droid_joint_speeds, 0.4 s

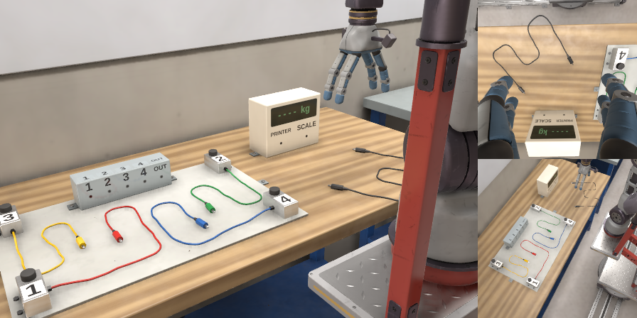R joints 22 -2 125 0 57 -112, 609 -134 1119, 0 0 -100, 0 100 0, 126, tips 18 -74 147, 18 74 147, -18 74 147, -18 -74 147. Torso joints 434. Camera -97 641 1398, 78 -49 -40, -54 -84 -3

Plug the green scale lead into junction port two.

[-0.61, 0.04, 0.06, 0.00, -0.10, 0.61, 0.00, 0.000, 0.000, 0.000, 0.000, 0.000, 0.000, 0.000, 0.000, 0.000, 0.000, 0.000, 0.000, 0.000]
